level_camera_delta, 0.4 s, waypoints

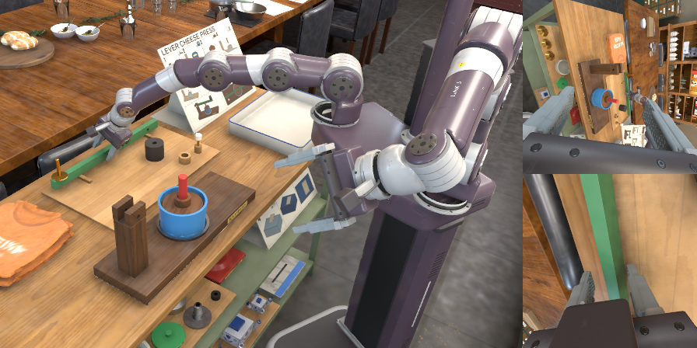R -399 900 1324, -42 88 23, 76 48 -43, 47. L 94 493 639, -73 59 35, -35 -76 55, 94. Base. Camera 947, 5 58 81, 100 -9 0

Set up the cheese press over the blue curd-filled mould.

R500500500500500500464 L500500500 B500500500
